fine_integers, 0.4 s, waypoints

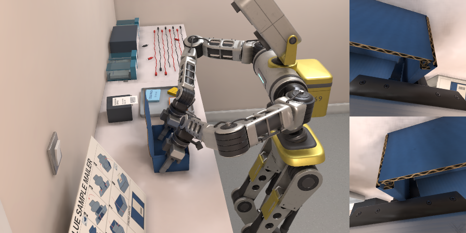R 493 -75 901, 51 0 -86, 0 100 0, 10. L 492 136 904, 51 0 -86, -1 100 -1, 24. Base. Camera 484 1296 1823, -3 -85 -52, -100 6 -4
49261,-7463,90146,48,26035,5,975,49209,13612,90387,-108,26026,-58,2443,0,0,0

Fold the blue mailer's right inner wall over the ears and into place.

49401,-7477,87742,-20,26034,63,841,49352,13589,90066,-75,26046,-18,2443,-6,2,0
